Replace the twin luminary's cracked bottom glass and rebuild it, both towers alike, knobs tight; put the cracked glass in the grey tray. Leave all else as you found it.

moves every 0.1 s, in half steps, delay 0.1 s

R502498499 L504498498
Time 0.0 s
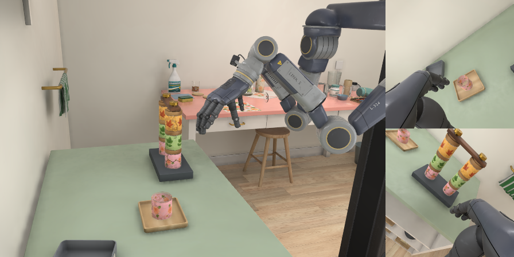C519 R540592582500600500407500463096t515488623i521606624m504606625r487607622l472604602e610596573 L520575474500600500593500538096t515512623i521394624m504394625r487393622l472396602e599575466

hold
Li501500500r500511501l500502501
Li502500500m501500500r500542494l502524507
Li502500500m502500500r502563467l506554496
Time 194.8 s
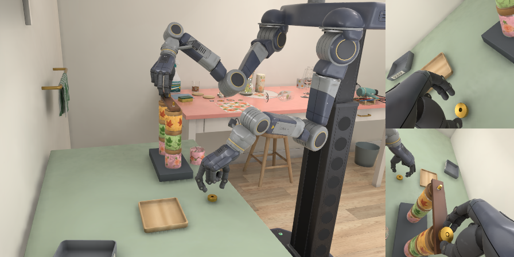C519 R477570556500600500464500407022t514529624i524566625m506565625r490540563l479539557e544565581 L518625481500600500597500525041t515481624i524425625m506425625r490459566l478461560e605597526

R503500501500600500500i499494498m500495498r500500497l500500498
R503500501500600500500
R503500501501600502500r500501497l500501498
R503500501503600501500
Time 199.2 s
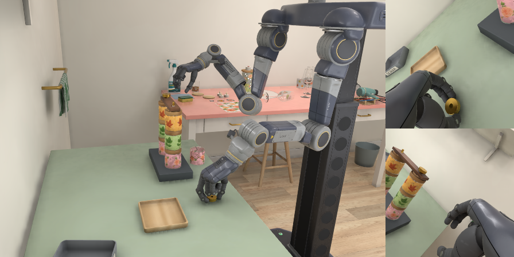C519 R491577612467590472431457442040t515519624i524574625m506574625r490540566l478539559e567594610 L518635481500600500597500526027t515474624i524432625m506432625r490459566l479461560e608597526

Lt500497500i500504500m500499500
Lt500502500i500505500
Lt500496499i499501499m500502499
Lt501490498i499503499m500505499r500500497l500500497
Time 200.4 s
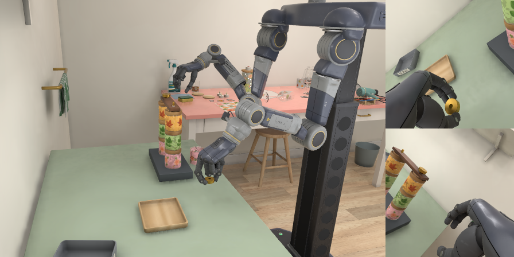C519 R491577612467590472431457442040t515519624i524574625m506574625r490540566l478539559e567594610 L515618485500600500592500538022t515472624i524435625m506434625r490460559l479460554e604597526

L468408548500462500500t501487497i499507499m500507498l500499498
L468410548500464500500i499507498
L468410548500464500500
R503498501 L466412549500462500500r500499499l500499499
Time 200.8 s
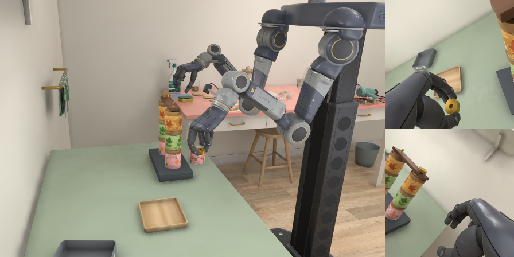C519 R491577612467590472431457442040t515519624i524574625m506574625r490540566l478539559e567594610 L508598496500600500578500562021t515472624i524436625m506435625r490459557l479459552e591593530

L465414551499462498500
L464418554499464498500
L461420557500464500500
L460424560500464500500
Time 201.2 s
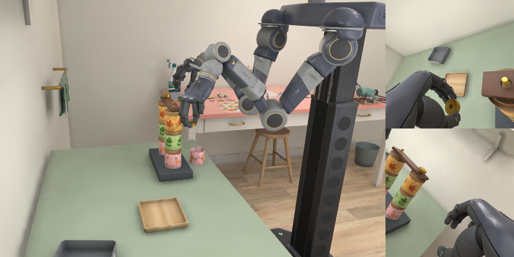C519 R491577613467590472431457442040t515519624i524574625m506574625r490540566l478539559e567594610 L499580507500600500557500582021t515472624i524436625m506435625r490458556l478458551e573583537

L458428561500462500500e437420552
L458432561500464500500e447410570
L461436557500468500500e461406573
L470452547500474500500e474418557
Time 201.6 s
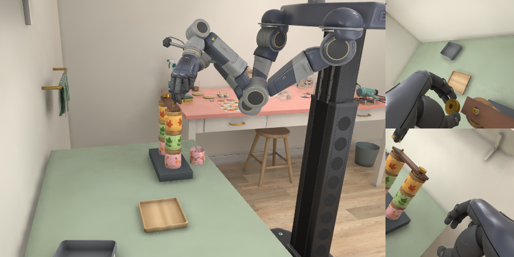C519 R491577613467590472431457442040t515519624i524574625m506574625r490540566l478539559e567594610 L490565521500600500533500595021t515472624i524436625m506435625r490458556l478458551e560566548

L479470533499482503500e485440537
L490492517501490502500e496468521
L498508505e501490513
L502510499e502500506
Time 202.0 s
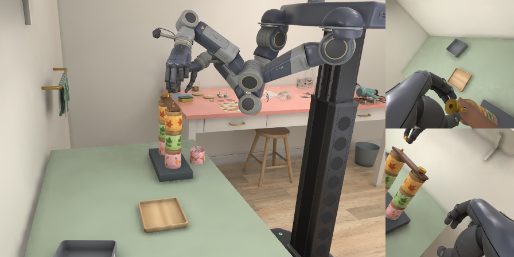C519 R491577613467590472431457442040t515519624i524574625m506574625r490540566l478539559e567593610 L485560528500600500521500598021t515472624i524436625m506435625r490458556l478458551e556552558

L502504499500500500500
hold
L504498498
hold
hold
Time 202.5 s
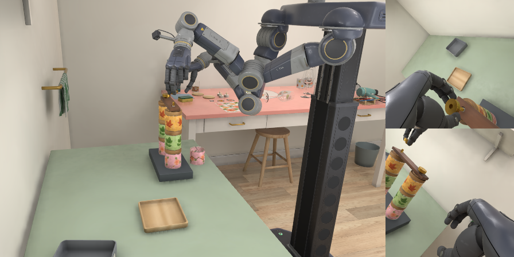C519 R491577613467590472431457442040t515519624i524574625m506574625r490540566l478539559e567593610 L485561528500600500521500598021t515472624i524436625m506435625r490458556l478458551e557552559

L503498497
L502500495
hold
hold
L504498498i499505499m500507497r499499500
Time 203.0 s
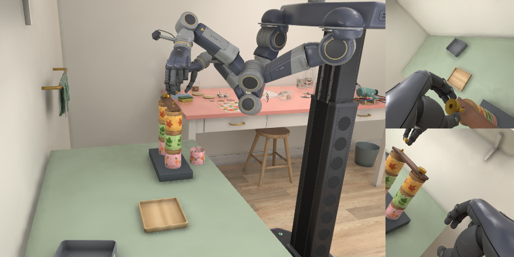C519 R491577613467590472431457442040t515519624i524574625m506574625r490540566l478539559e567593610 L485561527500600500521500598021t515472624i524436625m506435625r490458556l478458551e556553558

hold
L506502498
L505510496
L505520496
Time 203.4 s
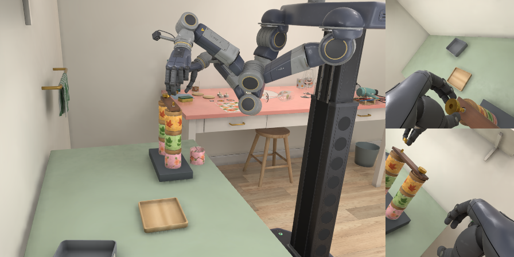C519 R491577613467590472431457442040t515519624i524574625m506574625r490540566l478539559e567593610 L485562527500600500521500598021t516472624i524435625m506435625r490457556l478458551e557553558

L503526497
L504526498
L504520498
L504516498
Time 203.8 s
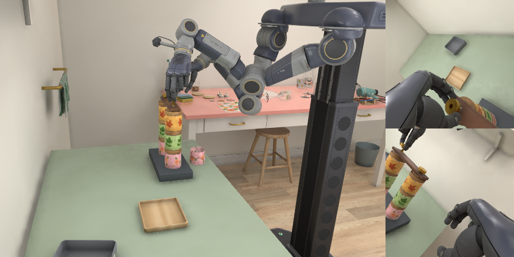C519 R491577613467590472431457442040t515519624i524574625m506574625r490540566l478539559e567593610 L485567527500600500521500598021t516472624i524435625m506435625r490457556l478458551e558556558

L504512498
L504508498
hold
L504500498
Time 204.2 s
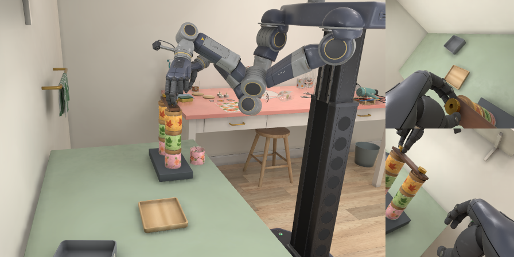C519 R491577613467590472431457442040t515519624i524574625m506574625r490540566l478539559e567593610 L485570527500600500521500598021t516472624i524435625m506435625r490457556l478458551e559558558

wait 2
L504500498500544500500
L504500498500590500500
L504500498500608500500t499488497
L504500498500610500500
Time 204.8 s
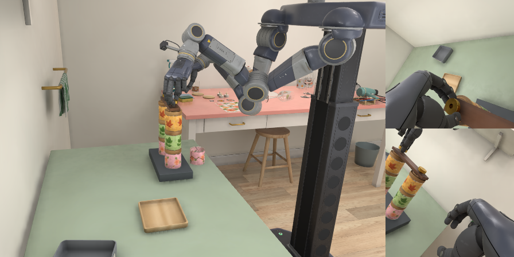C519 R491577613467590472431457442040t515519624i524574625m506574625r490540566l478539559e567593610 L485570527500600500551500586021t517472624i523435625m506435625r490457556l478458551e563564557

L504500498501608502500
L504500498501608502500e493510473
L504500498501608502500
L502500499501608502500
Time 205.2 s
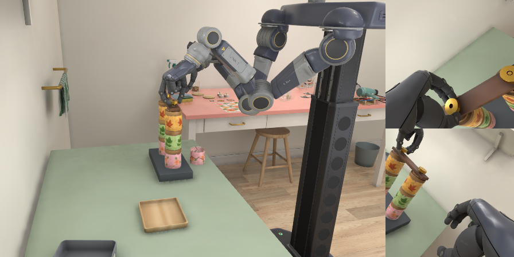C519 R491577613467590472431457442040t515519624i524574625m506574625r490540566l478539559e567593610 L485570527501600500598499521021t516471624i523435625m506435625r490457556l478458551e564569552

L502500499500610500500
L502498499502610499500e453462446
L502498499503608501500
L502498499501602502500
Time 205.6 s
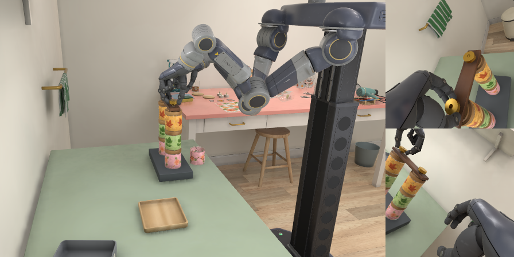C519 R491577612467590472431457442040t515519624i524574625m506574625r490540566l478539559e567594610 L485570527501600500582499443021t516472624i523436625m506435625r490457556l478458551e556564541

L504498498501578502500
L502496499501550502500
L502496499501538502500e492490438
L503498501501536502500e495496422
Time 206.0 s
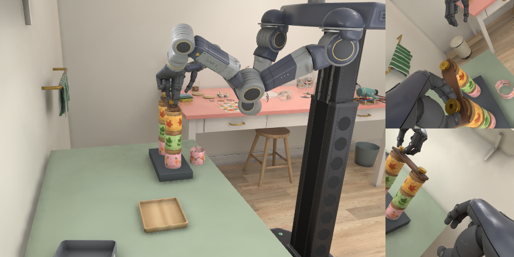C519 R491577612467590472431457442040t515519624i524574625m506574625r490540566l478539559e567594610 L485570527500600500535500406021t516472624i523436625m506435625r490457556l478458551e549556531

L502500499500536500500t498487496i500504499m500505498e497486430
L504500498500534500500t499492498i500502499m500503499e495478446
L504500498502524499500t500498500i500501500m500501500e495480461
L503498497502500499500t500502500i500499500m500499500
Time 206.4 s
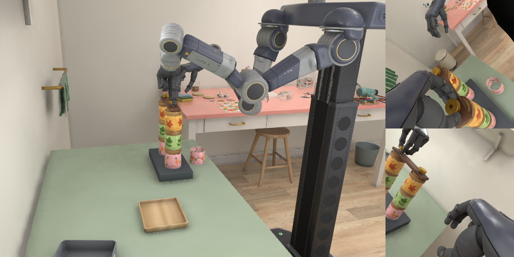C519 R491577612467590472431457442040t515519624i524574625m506574625r490540566l478539559e567593610 L485570526500600500508500400021t516472624i524435625m506435625r490457556l478458551e548554516

L503498497500450500500t500503500i500498500m500498500
L504496498498408501500t500504500i499497500m500497500
L506494498500392500500t500505500i499495500m500497500r500500501l500500501
L504494498500390500500t500503500m500496500r500501502l500501504
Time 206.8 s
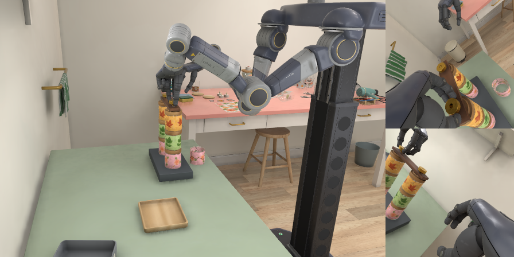C519 R491577613467590472431457442040t515519624i524574625m506574625r490540566l478539559e567594610 L485570526500600499539499408028t516475624i524432626m506432625r490457556l478458551e552561517

L503498501500390500500m500498500r500502506l500501503
L501498502500392500500t499500500r500501504l501502505
L503498501500392500500l501500503
L503500501498390501500i501500500r500500502l500500503
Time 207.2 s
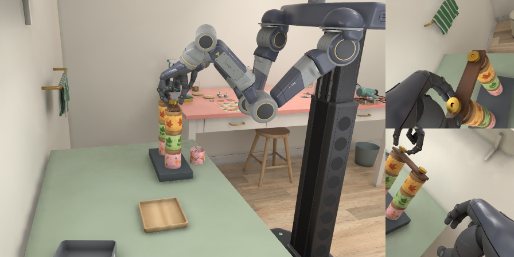C519 R491577612467590472431457442040t515519624i524574625m506574625r490540566l478539559e567594610 L486569526500600500595500467034t516478624i523428626m506429625r490459561l478460555e560573525

L503500501498390501500l500500502
L503498501500390500500t500495500i500506500m500505500r500501504l501501503
L501500502499390498500l501501502
L501504502499390498500t500495500i500506500m500505500
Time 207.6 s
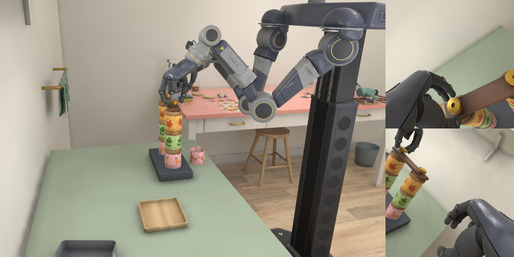C519 R491577613467590472431457442040t515519624i524574625m506574625r490540566l478539559e567594610 L486569526499600501588500548032t515477624i524430626m506430625r490459564l478461558e562574533

L502504499499390498500t500500499i500505500m500505500
L502502499499418498500i500501499m500505500e477448553
L503500501500500500500t501494499i499503499m500501500e508494540
L504500500500574500500t501488498i499503499m500501499r500500497l500500498e530538500
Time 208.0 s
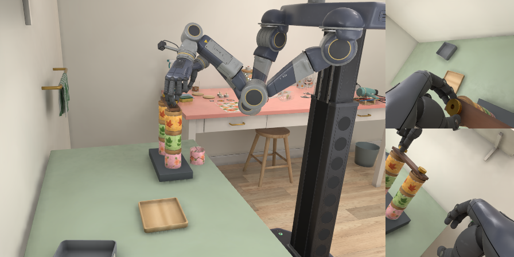C519 R491577613467590472431457442040t515519624i524574625m506574625r490540566l478539559e567594610 L485570526500600500531500595024t514475624i524435626m506437625r490460566l479461560e557565543

L506500498500604500500t501486497i499507498m500503497l501500497
L503500497500610500500t500490498m500504498r500500497
L503500497500610500500t500490498i499509498m500505498r500500497l501499497
L504498498501608502500
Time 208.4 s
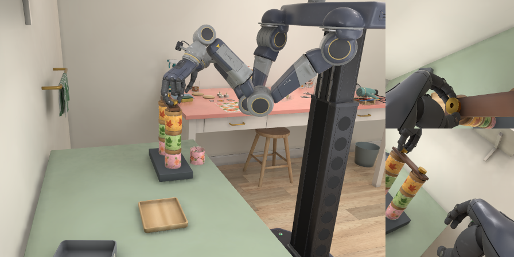C519 R491577613467590472431457442040t515519624i524574625m506574625r490540566l478539559e567593610 L486570526501600500583499555021t516471624i524434626m506436624r490460563l479461557e563573540

L504498498501608502500r500500497l500500498
L504498498501610502500t500490497r500499497l500500498
L504498500500610500500
L504498500502610499500i499509497r500499498l500499498
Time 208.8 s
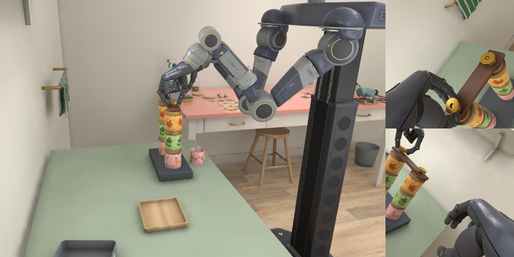C519 R491577613467590472431457442040t515519624i524574625m506574625r490540566l478539559e567593610 L485570526500600499597500477021t515471624i524434626m506436625r490460559l479460554e561573531

L504498498502610499500
L506498498503608501500
L506498498502606499500r500499498l500499499
L506496500502598499500t501493499i499506499m500503499r500499499e462424451
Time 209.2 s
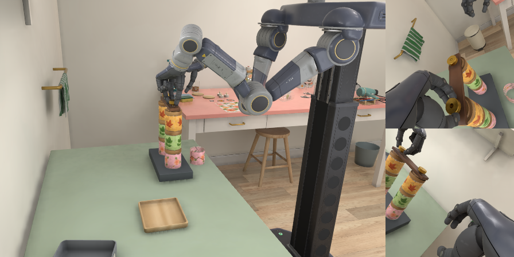C519 R491577613467590472431457442040t515519624i524574625m506574625r490540566l478539559e567593610 L485570526500600499550499413021t514472624i524435625m506436625r490459557l478460552e553563521

L507496497502564499500t500498500i500502500m500501500r500500501
L507498497502518499500t500501500i500499500m500499500r500501501l500501501e495484478
L507496497500458500500t500502500i500498500m500498500
L506494498500412500500t501503500i500496500m500497500
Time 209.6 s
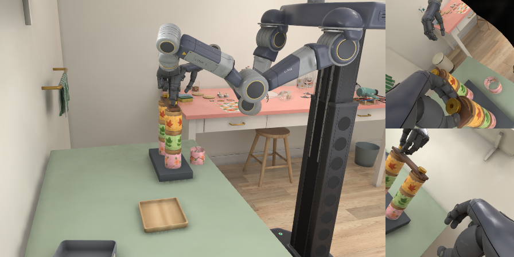C519 R491577613467590472431457442040t515519624i524574625m506574625r490540566l478539559e567594610 L485570526500600500506500400023t514473624i524434626m506435625r490459557l478459552e548553514

L506494498500392500500t501504500i500496500m500497500
L504496498500390500500t500502500
L503498501500390500500m500499499
L501498502500390500500m500500499
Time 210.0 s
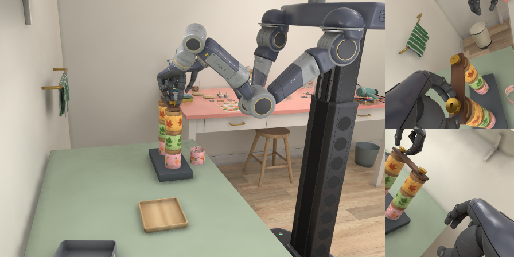C519 R491577612467590472431457442040t515519624i524574625m506574625r490540566l478539559e567594610 L486569526500600500572500430031t515476624i524429626m506430625r490459558l478460552e557568520

L503498501500392500500t500501500m500499500r500500502l501500502
L503498501500392500500r500501506
L503498501500390500500l501501505
L503500501500390500500t501501500m500499500r500500504
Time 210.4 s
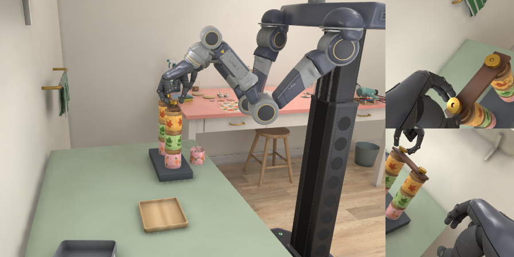C519 R491577612467590472431457442040t515519624i524574625m506574625r490540566l478539559e567594610 L486569526500600500600500506032t514477624i524429626m506430625r490460560l478460554e563575528

L501502502499390498500r500500502l500501504
L500502500499390498500t500495500i500506499m500504500r500500503
L502502499497390499500t500495500
L502502499497400499500i499506500m500504500e469438554
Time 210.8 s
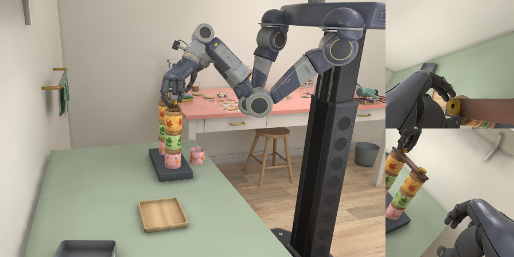C519 R491577613467590472431457442040t515519624i524574625m506574625r490540566l478539559e567594610 L485570526500600501562499578031t515477624i524430626m506430625r490460565l479461559e560571537

L503500501499440498500t501501500i499504500m500505500
Li500504500
L504500498500498500500t501499500i500501500m500499500
Lt501493499i499503499m500501499r500500499
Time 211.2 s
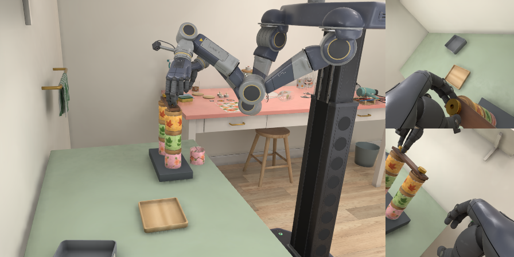C519 R491577613467590472431457442040t515519624i524574625m506574625r490540566l478539559e567594610 L485570526500600500520500598025t515476624i524435626m506435625r490460566l478461559e556562544

L504500500500512500500t501488497i499505498m500503498r500500497l501499498e505506507
L502500499500550500500t501486497i499507498m500505498e523530508
L504500498500588500500t500488497r500500497l501499497
L504498498500606500500t500491498r500500497
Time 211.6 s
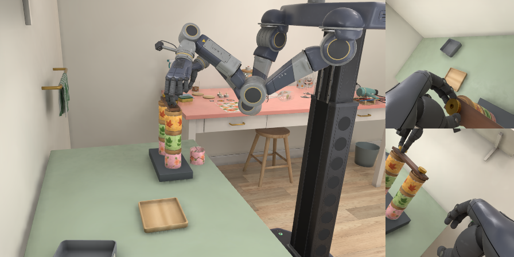C519 R491577613467590472431457442040t515519624i524574625m506574625r490540566l478539559e567594610 L485570526500600500536500593022t516473624i524435625m506435624r490460564l479460558e558565545

L503500497500608500500t500490498i499508498r500500497l500500498
L504500498500608500500r500500497l500500498
L504498498500608500500t499489497r500500497l500500498
L504498498502608499500l500499498
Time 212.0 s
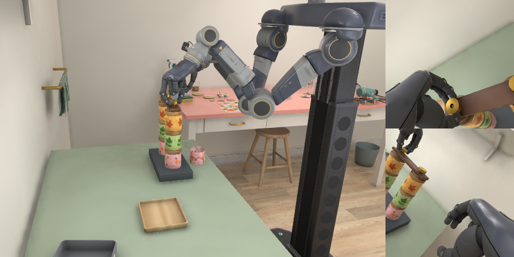C519 R491577613467590472431457442040t515519624i524574625m506574625r490540566l478539559e567594610 L485570526500600500592500539022t516472624i524435625m507435624r490460561l479460555e563574538

L504498498502608499500m499505498r500499497l500499498
L504498498502608499500
L506498498502610499500
L506498498503610501500r499499499l500499499
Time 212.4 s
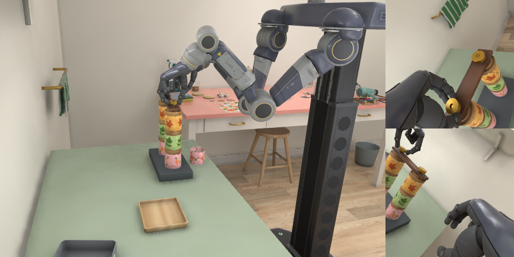C519 R491577613467590472431457442040t515519624i524574625m506574625r490540566l478539559e567594610 L485570526500600499592499460022t516472624i524435625m506435624r490459557l479459552e560572529

L506498498502608499500
L506498498502604499500
L504498498502596499500t500492498i499506498m500505499r500499499
L506498498502566499500t500497499i499502499m500502499r500499500e475442461
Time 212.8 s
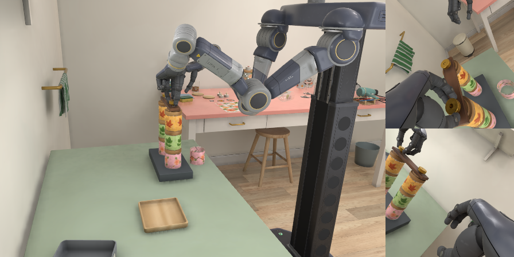C519 R491577613467590472431457442040t515519624i524574625m506574625r490540566l478539559e567594610 L485570526500600500534500406021t515472624i524436625m506435624r490459556l478458551e551560519

L505498496500528500500t500501500i500499500m500499500r500501500
L505496496499470498500t500502500i500498500m500498500r500501500e512522493
L506494498499418498500t500503500i500497500m500497500
L506494498500394500500t500503500i500496500m500497500
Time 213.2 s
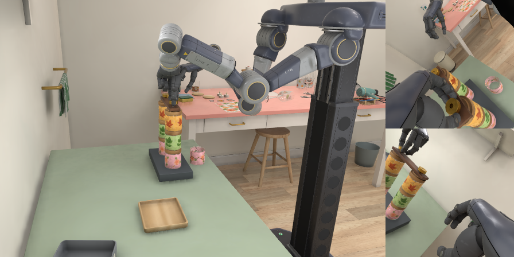C519 R491577613467590472431457442040t515519624i524574625m506574625r490540566l478539559e567594610 L485570526500600500515500401025t515473624i525434625m505433625r490459556l478458551e550556514

L504494498500390500500
L503496501500390500500
L501498502500390500500t500501500i500498500r500500501l500501501
L501498502500390500500
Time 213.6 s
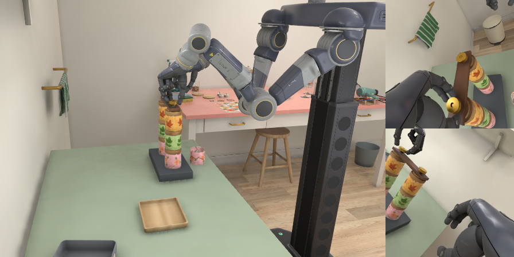C519 R491577612467590472431457442040t515519624i524574625m506574625r490540566l478539559e567594610 L486569526500600500582499443031t515476624i525430626m505430625r490459556l478458551e558571521

L503498501500392500500r500500503l500501501
L503500501500392500500t500501500r500501504l500500502e507504547
L503500501500390500500t500498501i499504500m501502501r500501508l501502507
L501500502497390499500t500496501i499506500m501504501
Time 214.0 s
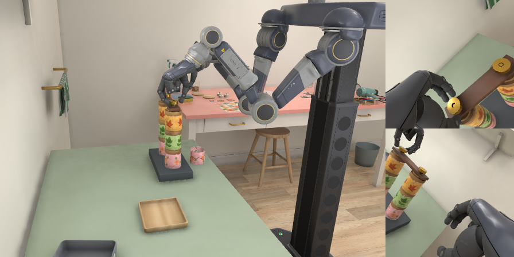C519 R491577612467590472431457442040t515519624i524574625m506574625r490540566l478539559e567594610 L486569526500600501597500523032t515477624i525428626m505430625r490460559l478459553e563575530

L501502502497390499500t500496500i499506500m501505500
L503502501499390498500t500494500i500506500m500506500
L502502499499400498500t501496499i500501499m500502499e469440550
L502500499500472500500t501492498i499503499m500502499r500499499l500500499e498478546
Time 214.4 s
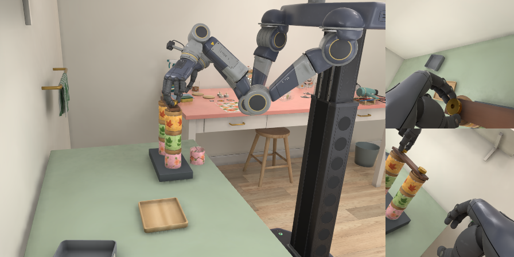C519 R491577613467590472431457442040t515519624i524574625m506574625r490540566l478539559e567594610 L486570526499600500557500582025t515474625i524433626m507434626r490460566l479461559e558568540

L503500501500558500500t503487497i499504499m500503498r500500497l501500497
L503500497500600500500i499505499
L503500497500608500500t501491498r500500497l501499497
L501500497500608500500t500492498r500500497
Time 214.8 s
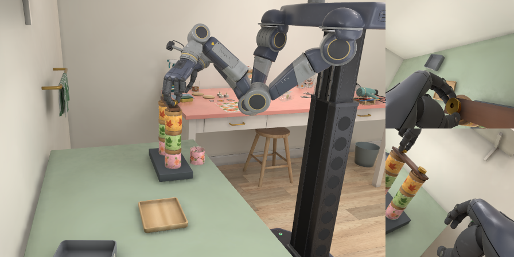C519 R491577613467590472431457442040t515519624i524574625m506574625r490540566l478539559e567594610 L486570526500600500566500575021t515472624i523434626m506436625r490460563l479461557e561571543

L502500499500608500500t500491497r500500497l500500498
L504500498500608500500t500489497i500506498m500504499r500500497l500500498
L504500500503608501500i500507498l500500498
L504498500502610499500r500499497l500499498
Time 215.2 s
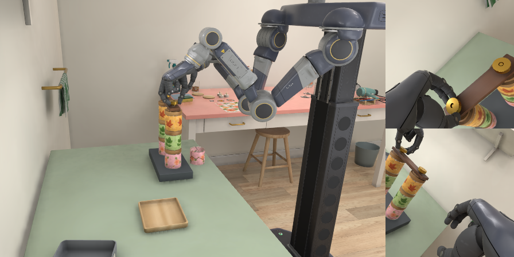C519 R491577613467590472431457442040t515519624i524574625m506574625r490540566l478539559e567594610 L485570526500600499600500504021t516471624i523434625m506436625r490460560l479460554e563575534

L504498500502610499500t500490497m499505498l500499498
L504498500502608499500
L504498500502608499500
L506498500502606499500m500505498r499499499l500499499
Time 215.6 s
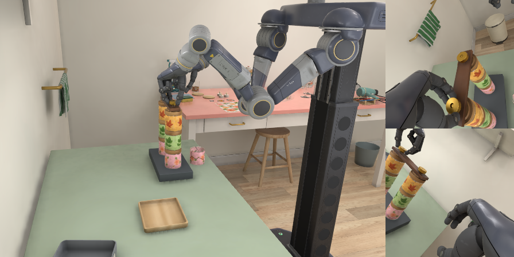C519 R491577612467590472431457442040t515519624i524574625m506574625r490540566l478539559e567594610 L485570526500600499571500429021t515471624i524434625m506436625r490459557l479459552e556568524

L506498500502602499500t500491498m500504499
L506498500502574499500t500496499i499503499m500502499r500499500e472438460
L508498499501536497500t501500500i500499500m500499500r501501501l500501501
L507496497499482498500t501501500i500498500m500498500
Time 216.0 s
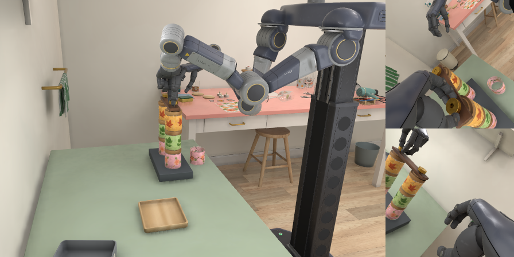C519 R491577613467590472431457442040t515519624i524574625m506574625r490540566l478539559e567594610 L485570526499600500508500400021t514472624i524434625m506436625r490459556l478458551e549554515

L506494498499428498500t501503500i500497500m500497500e528556510
L506494500500396500500t500504500i500496500m500497500
L504496500500390500500
L503496501500390500500t500502500i500499500m500499499
